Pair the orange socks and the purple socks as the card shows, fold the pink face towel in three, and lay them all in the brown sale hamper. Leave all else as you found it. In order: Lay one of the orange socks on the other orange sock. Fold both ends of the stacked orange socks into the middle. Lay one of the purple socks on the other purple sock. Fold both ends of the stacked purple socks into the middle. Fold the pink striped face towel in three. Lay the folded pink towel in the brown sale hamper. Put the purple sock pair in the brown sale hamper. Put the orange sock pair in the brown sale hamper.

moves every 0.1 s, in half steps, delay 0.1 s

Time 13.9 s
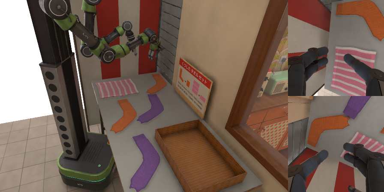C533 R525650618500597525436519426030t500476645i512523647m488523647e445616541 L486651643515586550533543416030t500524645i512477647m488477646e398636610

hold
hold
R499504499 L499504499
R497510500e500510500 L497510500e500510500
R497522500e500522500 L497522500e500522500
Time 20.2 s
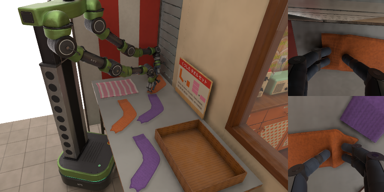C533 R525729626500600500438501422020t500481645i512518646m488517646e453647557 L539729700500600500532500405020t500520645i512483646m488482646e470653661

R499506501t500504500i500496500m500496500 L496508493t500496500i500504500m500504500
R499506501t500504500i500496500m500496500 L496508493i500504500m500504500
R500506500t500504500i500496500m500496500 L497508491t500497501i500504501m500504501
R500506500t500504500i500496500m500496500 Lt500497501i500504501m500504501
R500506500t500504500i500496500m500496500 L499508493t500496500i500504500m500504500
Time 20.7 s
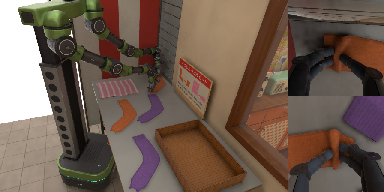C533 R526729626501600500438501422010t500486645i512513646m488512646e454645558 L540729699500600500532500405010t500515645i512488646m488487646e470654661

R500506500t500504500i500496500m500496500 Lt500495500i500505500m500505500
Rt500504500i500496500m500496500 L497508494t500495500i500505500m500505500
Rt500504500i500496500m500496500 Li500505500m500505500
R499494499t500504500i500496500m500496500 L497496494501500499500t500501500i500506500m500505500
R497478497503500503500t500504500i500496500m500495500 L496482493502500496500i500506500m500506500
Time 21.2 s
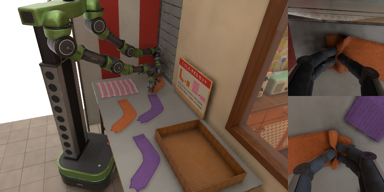C533 R526729627501600500438501422000t500490645i512508646m488507647e455643559 L540729698500600500532500405001t500511646i512493647m488493647e470654660

R497456494504500504500t500499500i500495500m500495500 L493458487504500493500i500506500m500506500
R493432487506500503500t500499500i500495500m500494500 L489434480507500487500t500490497i500506497m500506497
R485412473506498503500t500502499i500497500m500496499 L481412463510500482500t500479490i500514492m500513492
R476402454t500512495i500494497m500492496 L469402444512498478500t500470483i500520487m500520487
R466404433t500523488i500486492m500484491 L455404424513498476500t500471483i500522487
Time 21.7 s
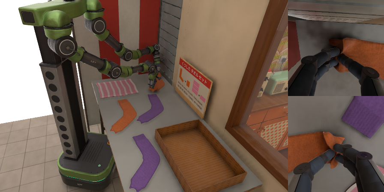C533 R526720625499600503438501421000t500489646i512503647m488504648e451652554 L539720696506600504532502405000t500510645i512498647m488497647e464663655

R458414415500498500500t500531481i500479487m500477486 L446412408513498476500
R450428404497496500500 L436428398512498478500i500521487
R445442398496496498500 L435442394512496478500t500473484
R448458401493496498500 L436458398509496480500
R452470411493498498500 L445470409509496483500
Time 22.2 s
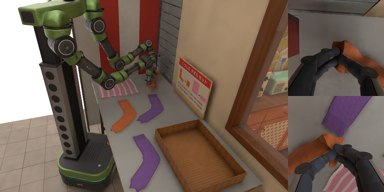C533 R518703610499600503440502420000t500492645i512503646m488504647e441666542 L530704679522597513534505406000t500508645i512498647m488497646e447678638

R466484435 L458482435
R483492464496500498500 L477492464503500494500
L489498486500500497500
R497500497
hold
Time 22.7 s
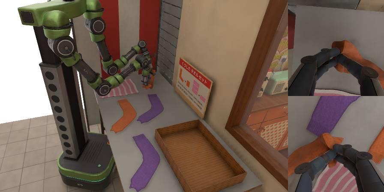C533 R512699597500600500440500420000t500492645i512503646m488504647e436672535 L523699667529594518536506407000t500508645i512498646m488497646e436683629

hold
hold
hold
hold
hold
R492500474500498500500 L491500476499500501500
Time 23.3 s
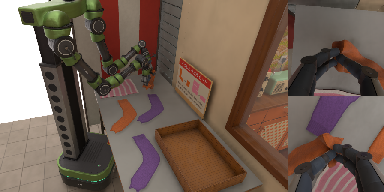C533 R512699598500600500440500420000t500492645i512503646m488504647e435672535 L522699667530594517536506407000t500508645i512498646m488497646e436683629

R486500447 L483498447497498506500
R478500413500496500500 L471498414494498508500
R473498390 L463496391493496510500
R469498377500496500500 L458498377493496510500
R468498370500496500500 L455498371491496511500
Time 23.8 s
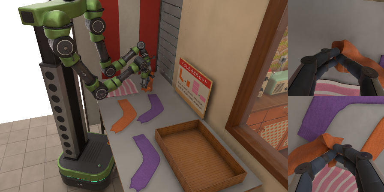C533 R509699584500600500442500419000t500492645i512503646m488504647e432676529 L518699653525596515537505407000t500508645i512498646m488497646e432684624

R467500369500496500500 L457498370491496511500
R467500369500496500500 L456498369491496511500
R467502369499496501500 L456500369491496511500
R467502369499494501500 L456502369490496512500
R465504367 L454502370491496514500
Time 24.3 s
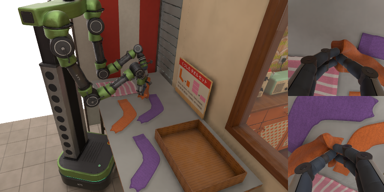C533 R503699558500600500444500417000t500492645i512502646m488504647e422682517 L510699627517598510540503408000t500508645i512498646m488497646e422686617

R467504369499496501500 L457504370491496514500
R467506369499496501500 L455504371493496513500
R467506369500496500500 L454508370491496511500
R467510369500494500500 L454510370491496511500
R465514370 L455514371490496512500
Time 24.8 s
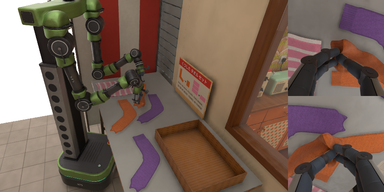C533 R496699531500600501447501415000t500492645i512502646m488504647e412684509 L501699600508599506542502409000t500508645i512498646m488497646e414686615

R465524373499496501500 L455524374490496512500
R464538383497496500500 L455536383491496511500
R456564418 L449564417
R443586455 L438586454496498504500
R421586486 L418586486
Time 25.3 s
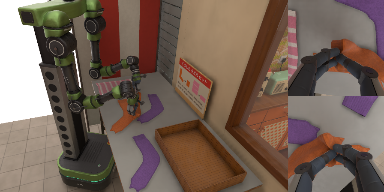C533 R489706508500600500449500414000t500492645i512502646m488504647e404686505 L492706577501600501545501410000t500508645i512498646m488497646e410686617

R405572499 L404572500
R405556504 L405556504
R416550505 L416550505
R438548504 L438550504
R455548502 L456548503
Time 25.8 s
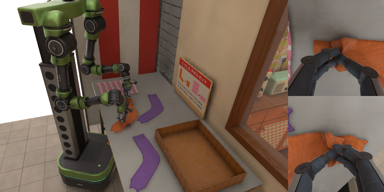C533 R472720508500600500450500414000t500492645i512502646m488504647e383685509 L474720577500600500545500411000t500508645i512498646m488497646e391682626

R473544501 L472546502
R483540500 L483540502
R492528500 L492528500
hold
hold
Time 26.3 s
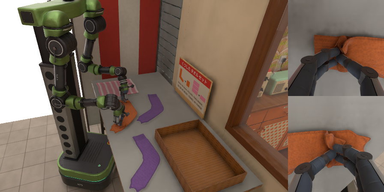C533 R467727508500600500449500414000t500492645i512502646m488504647e375683511 L470727577500600500545500411000t500508645i512498646m488497646e385679630

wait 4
R501502501 L501504501
hold
hold
hold
R497502497503500500500t500528483 L499500501499500499500t500474484
R496500496504500499500t500517490i500491494m500488492 L497498503t500484491i500510493m500510493
R495498494t500495498i500512499m500510498 L496498504496500498500t500506499i500488499m500489499
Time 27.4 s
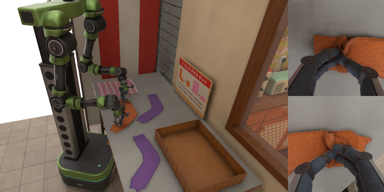C533 R468728508500600500449500414000t500492645i512502646m488504647e375683511 L470728577500600500545500411000t500508644i512498646m488497646e384679630

R493498496503500497500t500480501i500526501m500524500 L496500504496500498500t500521501i500478500m500475501
R495498494503500497500t500474501i500528501m500527500 L496500504496500498500t500525502i500471501m500472501
R495500494 Lt500521502i500477501
R495500494504500499500t500490500i500510500m500510500 L497498503496500498500t500509500i500488500m500490500
R495500494504500499500i500503500 L497498503i500496500
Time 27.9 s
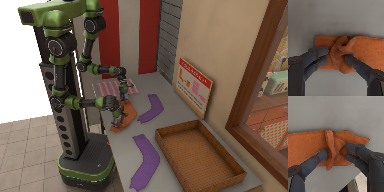C533 R466727507502600503450503414040t500471645i512528646m488528646e374683512 L469727578501600497545497411039t500529645i512473647m488472647e382678630

R495498494504500499500 L496498504496500498500
R493498496503500497500 L496498504497500497500
R493498496503500497500 L496498504496500498500
R493498493504500496500 L496498504494500497500
R493498493 L496498504
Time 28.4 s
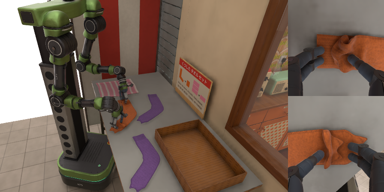C533 R465726506503600505450506414046t500468645i512531646m488531646e373683514 L469726578503600495545494411046t500532645i512469647m488469647e380677630

R495498494504500499500 L496498504497500497500
R496504496 L497504503
R497512497 L499512501499500499500
R499520499 L500520500
R500524500 L500524500
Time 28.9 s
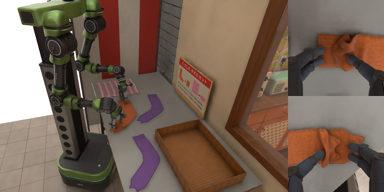C533 R464726505504600508450509414046t500468645i512531646m488531646e373683515 L468726579504600493545492411046t500532645i512469647m488469647e378676630

R500524500 L500524500
R500522500 L500522500
hold
L499518499m500500501
hold
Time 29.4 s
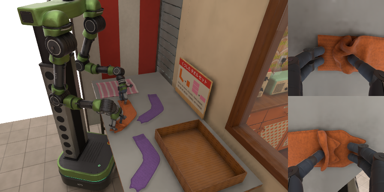C533 R464729505504600507450508414045t500468645i512530646m488530646e373682515 L468729579505600493545491411045t500532645i512470646m488470646e378676630

Ri500501501
Rm500501502
Ri500501502 Li500499502
Rt500504500i500497501m500497501 Lt500496500i500503501m500503501
R501514504i500496501m500496501 L500514497i500504501
R503514506t500504501 L502514496m500504501
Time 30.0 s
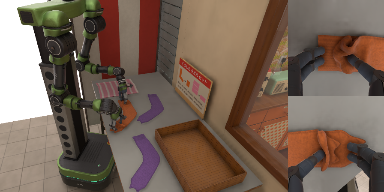C533 R464729505504600506449507414044t500468645i512529646m488530646e373683515 L468729579504600494545492411044t500531645i512471646m488470646e378676630

Rt500504501i500496501m500496501 L503514494t500496501i500504501m500504501
R503512506t500505500i500496500m500496500 L503514494t500496501i500504501
R503512506t500506500i500496501m500496501 L503514494t500496500m500503501
R504512507t500506500i500496501m500496501 L502514493t500494500i500504501m500503501
Rt500506500 L502514493t500494500i500503501m500503501
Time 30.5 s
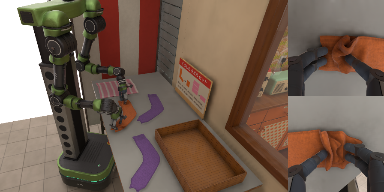C533 R465729505504600507450508414031t500475646i512523646m488524646e373683514 L468729578504600493545492411033t500526646i512476646m488476646e378677630

R503512506t500506500i500496501m500496501 L502514493t500494500i500503501m500503501
R503512506t500506499i500496500m500496500 L503512494t500494500i500503501m500503501
R503512506t500506499i500496500m500496500 L503512494t500494500i500503501m500503501
R503512506t500506500i500496501m500496501 Lt500494500i500503501m500503501
R503510506501500499500t500505500i500497501m500497501 L502512496t500493500i500504501m500503501
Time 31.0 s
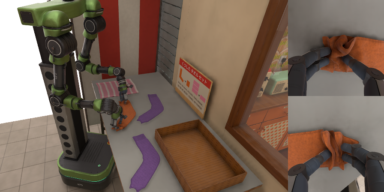C533 R465729506504600507450508414019t500482646i512518646m488518646e373683514 L469729577505600493545491411021t500519646i512482646m488480646e379677631

R503510506t500505500i500497501m500497501 L502512496t500493499i500504500m500503500
Rt500506499i500496500m500496500 L502512496t500498499i500504500m500504500
R501510504t500506499i500496500m500496500 L502512496i500504500m500504500
R501510504t500504499i500496500m500496500 Li500504501
Rt500500499i500496501m500496501 Li500504501m500503501
